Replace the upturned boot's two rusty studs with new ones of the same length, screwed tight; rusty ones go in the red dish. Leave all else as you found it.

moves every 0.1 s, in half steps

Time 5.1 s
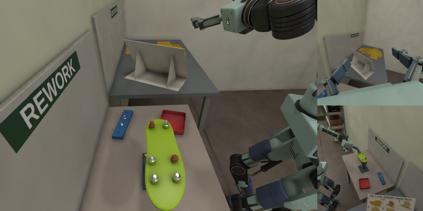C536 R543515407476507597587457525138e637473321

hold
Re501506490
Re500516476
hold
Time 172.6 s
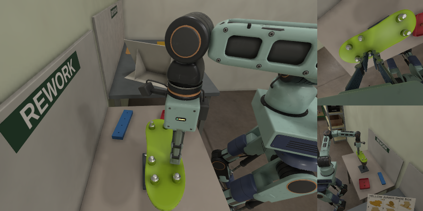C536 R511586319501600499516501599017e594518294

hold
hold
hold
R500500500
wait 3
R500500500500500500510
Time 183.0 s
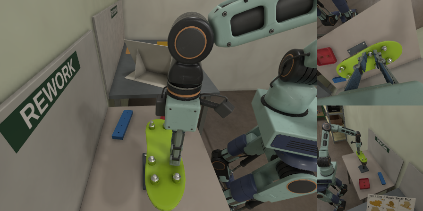C536 R511587319501600500499500400025e592487315

R500498500500390500500
R500500500500390500500e489472536
R500500500500392500500
R500500500500390500500e489478536
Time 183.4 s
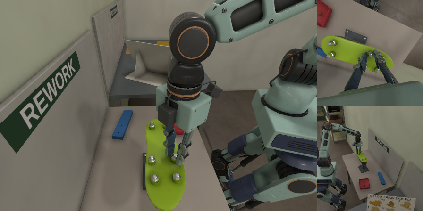C536 R511587319501600500574499432025e590481323

R500498500500390500500
R500500500500392500500e487482534
R500500500500390500500
R500500500500390500500e488484530
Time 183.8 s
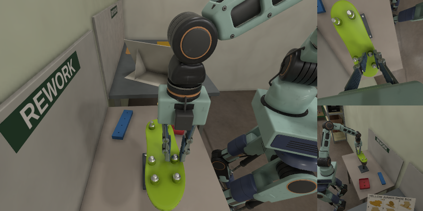C536 R511587319501600500600499509025e587476331

R500498500500390500500
R503500500500392500500
R500500500499402499500e491492524
R500500500500442500500
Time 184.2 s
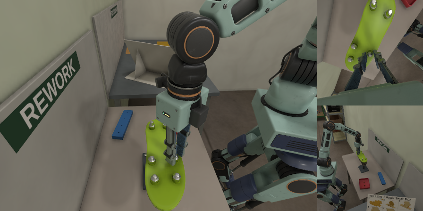C536 R511586319501600500563499578025e585474337

R500500497500480500500
R500500500
R499500501500500500484
hold
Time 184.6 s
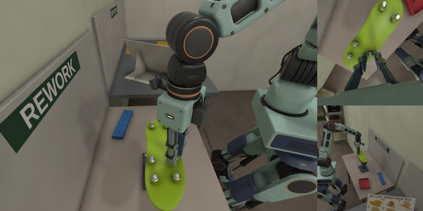C536 R511586319501600500555499583025e584474338

hold
R500500500
hold
hold
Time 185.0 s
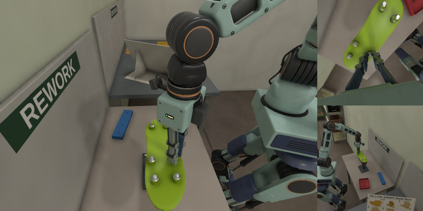C536 R511586319501600500555499583018e585474338

R500500500500512500500
R500500500500552500500
R500500500500590500500
R500500500500606500500e511512467
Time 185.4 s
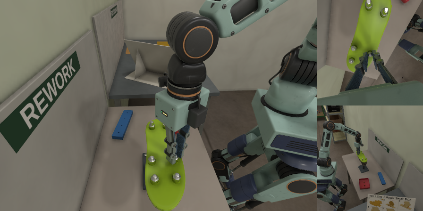C536 R511586319501600500581499558017e585474336

R500500500500610500500
R500500500500610500500e513518466
R500500500501610499500
R500500500501610499500e513520463
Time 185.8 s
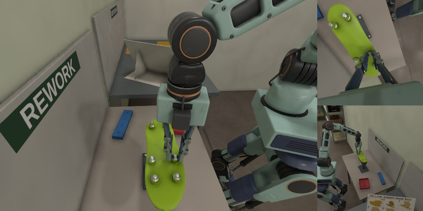C536 R511586319501600500598499478017e588478328

R500500500500608500500
R500500500500610500500e513524460
R500500500500610500500
R500500500501610499500
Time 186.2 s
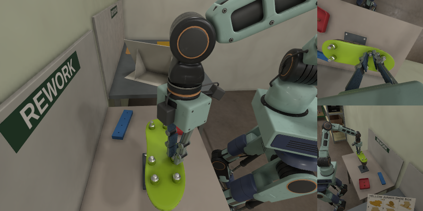C536 R511586319501600499549499413017e591483320

R500500500500608500500e510534460
R500500500500608500500
R500500500500610500500
R500500500500610500500e507538463
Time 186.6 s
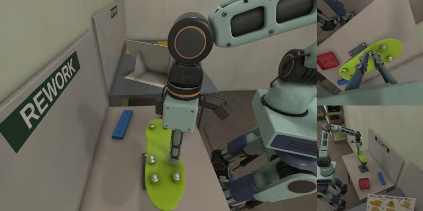C536 R511586319501600499479500402017e593490312

R500500500500608500500
R500500500500608500500
R500500500500608500500e504540469
R500500500500608500500
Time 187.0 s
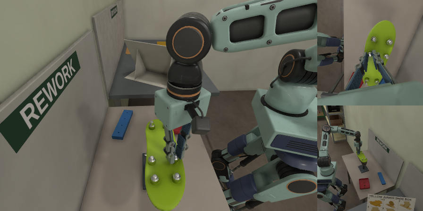C536 R511586319501600499409500459017e595498305

R500500500500610500500e502540472
R500500500500610500500
R500500500500610500500e499540477
R500500500500610500500
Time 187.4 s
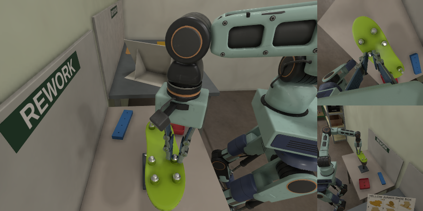C536 R511586319501600499409501541017e595507299

R500500500501608499500
R500500500501610499500e498538482
R500500500500612500500
R500500500500608500500e494536486
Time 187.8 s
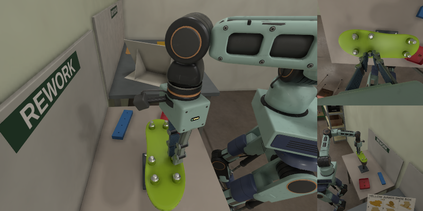C536 R511586319500600499469501595017e595514296

R500500500500598500500
R500500500500558500500
R500500500500520500500
hold
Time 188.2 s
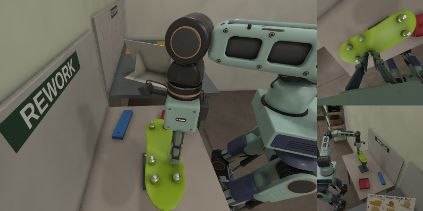C536 R511586319500600499516501599017e594519294

hold
R500500500500500500510
R500500500500500500508
hold
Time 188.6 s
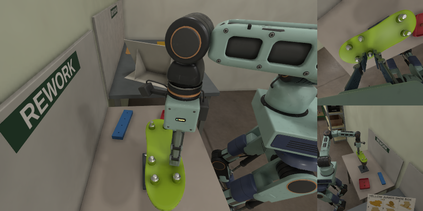C536 R511586319500600499516501599027e594519294

hold
R500500500500488500500
R500500500500448500500e499490504
R500500500500410500500
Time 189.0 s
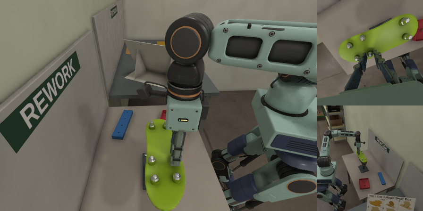C536 R511586319500600499498501600026e594517294

R499500501500394500500
R500500500500392500500e501468514
R500500500500392500500
R500500500500390500500e502468515
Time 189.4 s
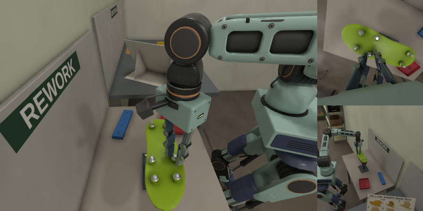C536 R511587319501600499425501566026e595510298

R500498500500392500500
R500500500500390500500
R500500500500390500500e501464523
R501500501500392500500
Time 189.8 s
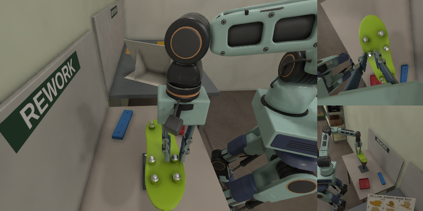C536 R511587319501600499401501490025e594502303

R501498499500390500500e501464525
R500498500500392500500
R500500500500392500500e497464530
R500500500500392500500
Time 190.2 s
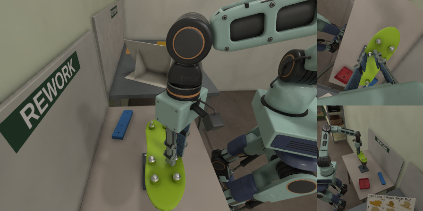C536 R511586319501600500433501426025e594493309

R500500500500392500500e494464533
R500500500500392500500
R500500500500390500500e490468534
R500500500499388499500
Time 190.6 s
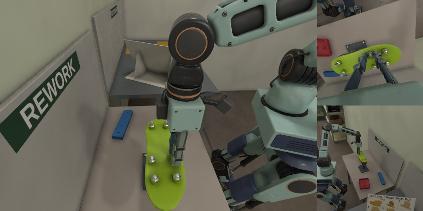C536 R511587319501600500509500400025e592486317

R500500500500390500500e489472536
R500498500500392500500
R501498499500392500500e489478536
R500500500500390500500
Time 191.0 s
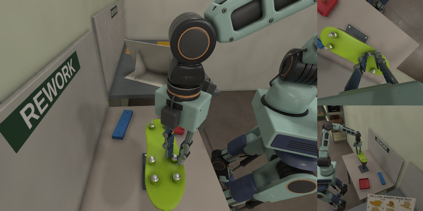C536 R511587319501600500580499440025e589480325

R500500500500390500500e487482534
R500500500500392500500
R500500500499390499500e487484532
R500500500499392499500
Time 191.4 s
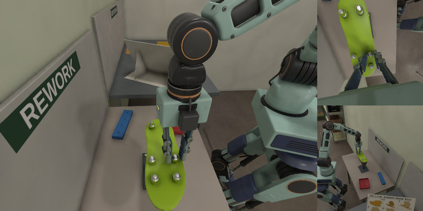C536 R511587319501600500595499530026e586476332

R500500500500390500500
R500500500499402501500e492490526
R500500500499442501500
R501500499500482500500
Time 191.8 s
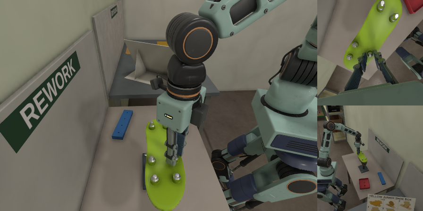C536 R511587319501600500556500583026e585474338

hold
R499500501500500500484
hold
R500500500
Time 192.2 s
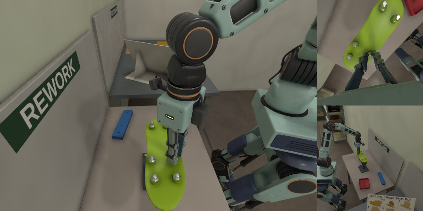C536 R511587319501600500555500584019e584474338

hold
hold
hold
R500500500500512500500
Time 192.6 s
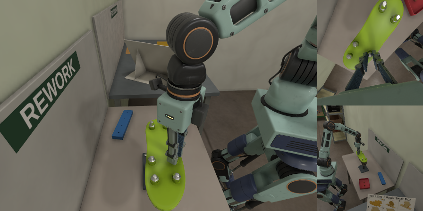C536 R511587319501600500555500583017e584474338

R500500500500552500500
R500500500500590500500e510510474
R500500500500606500500
R500500500500608500500
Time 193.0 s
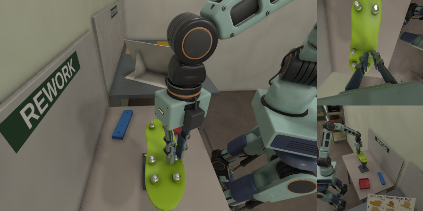C536 R511587319501600500587499549017e586475333

R500500500500610500500e513516466
R500500500500608500500
R500500500500608500500e511522461
R500500500500610500500
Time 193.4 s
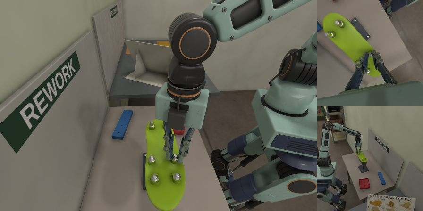C536 R511587319501600499591499458017e589479326

R500500500500608500500e511524461
R500500500500608500500
R500500500501608499500e510530463
R500500500500610500500
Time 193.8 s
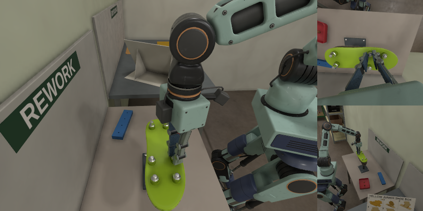C536 R511587319501600500540499408017e592485318

R500500500500608500500e510534463
R500500500500610500500
R500500500500610500500e507538463
R500500500500608500500
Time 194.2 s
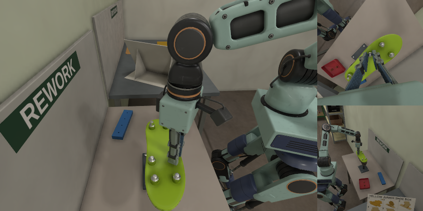C536 R511587319501600499449500414017e594493309

R500500500500608500500
R500500500500608500500e503540470
R500500500501608499500
R500500500500610500500e502542472
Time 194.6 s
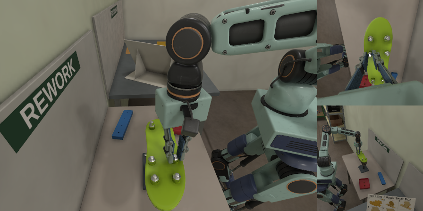C536 R511587319501600499402501480017e595501303

R500500500500608500500
R500500500501608499500
R500500500501608499500e498538479
R500500500501610499500
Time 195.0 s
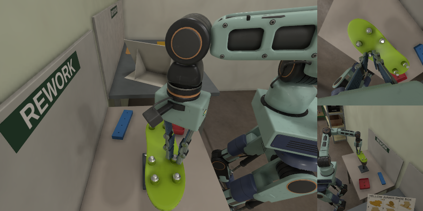C536 R511587319501600499419501559017e595509298

R500500500501610499500e497538483
R501500501500612500500
R501500501500608500500e497534486
R500500500501598499500
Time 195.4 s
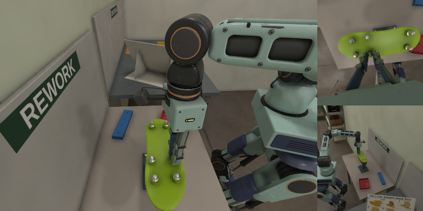C536 R510587319500600499489501599017e594517295

R500500500500560500500
hold
R500500500500502500500
hold
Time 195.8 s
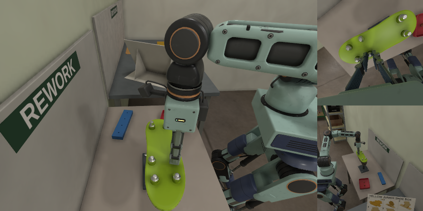C536 R510587319500600499515501599017e594519294

R500500500500500500510
R500500500500500500508
hold
hold
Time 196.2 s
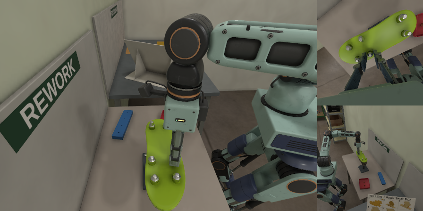C536 R510587319500600499516501599026e594519294

R500500500500490500500
R500500500500448500500e502490504
R500500500500408500500
R500498500500392500500e503470511
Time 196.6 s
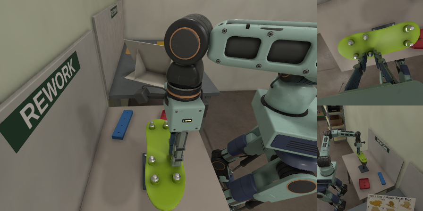C536 R510587319501600499479501598025e594516295

R500498500500390500500
R500500500500392500500e502466515
R500500500500392500500
R501500501500390500500e502464518
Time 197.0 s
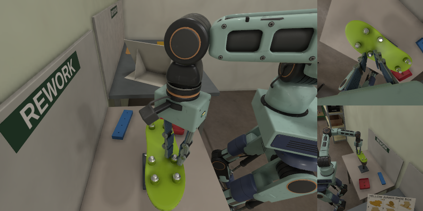C536 R511587319501600499414501551025e595508299

R501500501500390500500
R500500500500390500500e501464523
R500500500500390500500
R500500500500390500500e500464524
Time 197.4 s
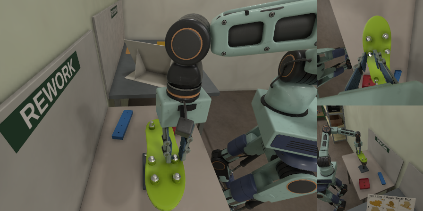C536 R511587319501600500405501470025e594500304

R500498500499390501500
R500500500500388500500e497464530
R500500500500390500500
R499500499500392500500e493466531
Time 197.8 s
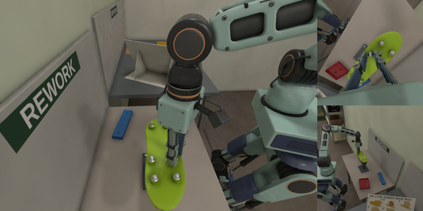C536 R511587319501600500459500409025e594492310

R500498500500392500500
R500500500500390500500e491468536
R500500500500390500500
R500500500500390500500e489472536
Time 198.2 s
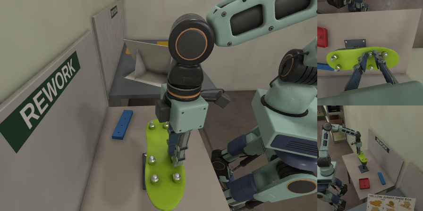C536 R511587319501600500540499409025e591484318

R500498500500392500500
R500500500500390500500e489476536
R500500500500392500500
R501500499500392500500e487480534
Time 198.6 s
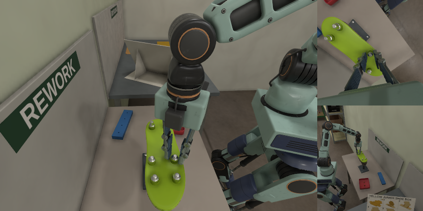C536 R511587319501600500595499469026e589479327

R500500500500392500500
R501500501500392500500e487484532
R500500500500390500500
R500500500500390500500e488488527
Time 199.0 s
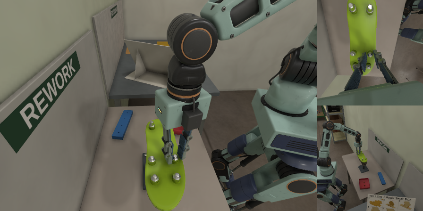C536 R511587319501600500587499549025e586475334

R500500500500402500500
R500500500500440500500
hold
hold
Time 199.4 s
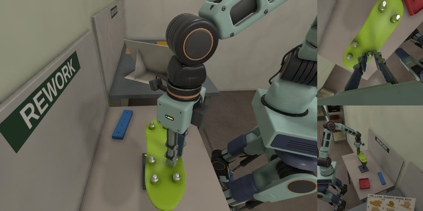C536 R511587319501600500555499583026e584474337

R500500500500500500484
hold
hold
hold
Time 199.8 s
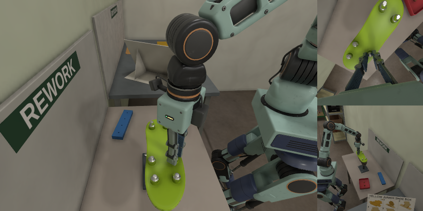C536 R511587319501600500555499583018e584474337

hold
hold
R500500500500512500500
R500500500500552500500
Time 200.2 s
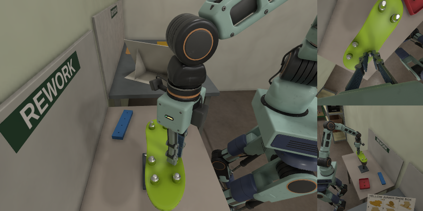C536 R511587319501600500558499581017e584474337

R500500500500590500500e513510474
R500500500500606500500
R500500500500610500500e514516467
R500500500500610500500
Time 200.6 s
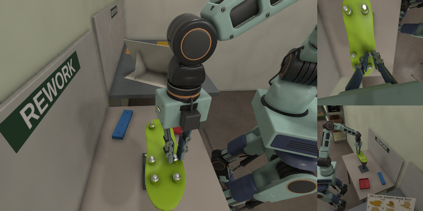C536 R511587319501600500598499520017e587477331

R500500500500608500500e514518464
R500500500500608500500
R500500500500610500500e513522463
R500500500500610500500
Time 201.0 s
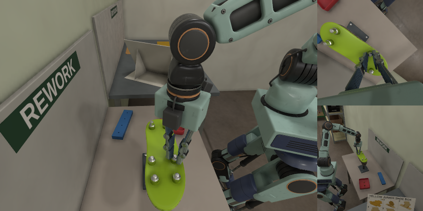C536 R511587319501600499580499440017e590481323

R500500500501608499500e511528461
R500500500500610500500
R500500500500610500500e511532461
R500500500500610500500
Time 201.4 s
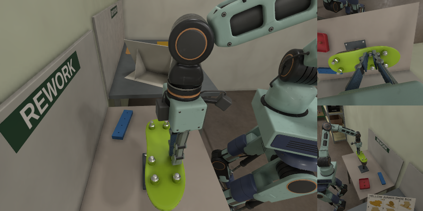C536 R511587319501600499510499400017e592487315

R500500500501610499500e508536461
R500500500501610499500
R500500500500608500500e507538466
R500500500501608501500
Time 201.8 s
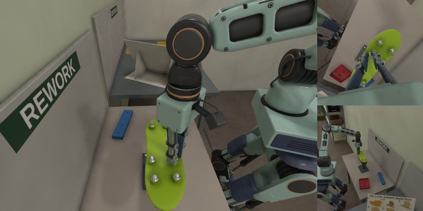C536 R511587319501600499433500426017e594495307

R500500500503610500500e504542469
R500500500500610500500
R500500500500608500500e502540474
R500500500501610499500
